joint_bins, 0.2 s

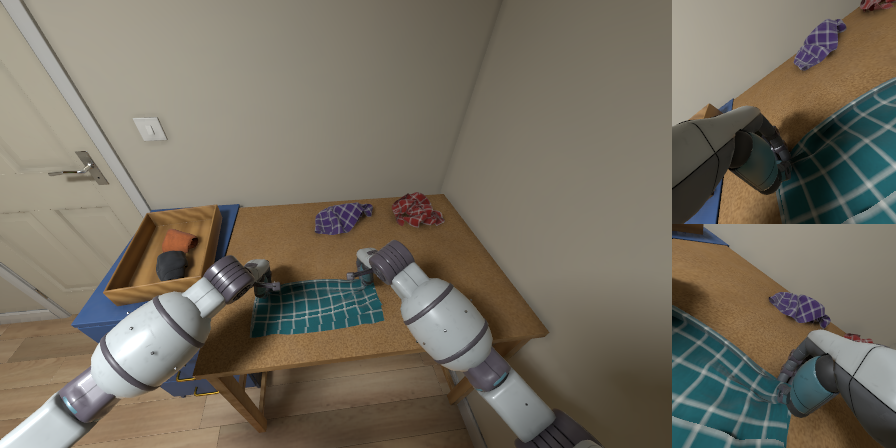R joints 31 26 -27 110 12 -78 31, 658 -155 818, 0 0 -100, 100 4 0, 0, tips 23 53 148, 30 72 152, 6 76 152. L joints 40 40 -43 112 19 -74 47, 645 170 818, -1 0 -100, -100 3 1, 1, tips 23 -52 148, 29 -71 151, 6 -76 152. Torso joints 524. Base. Head -6 41. Camera 166 -8 1507, 75 -8 -66, -10 -99 0

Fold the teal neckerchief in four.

129 127 128 126 128 129 128 0 128 130 127 128 126 127 128 126 128 129 127 128 126 128 129 127 0 128 127 128 128 129 128 128 130 128 128 128 128 128 128 128
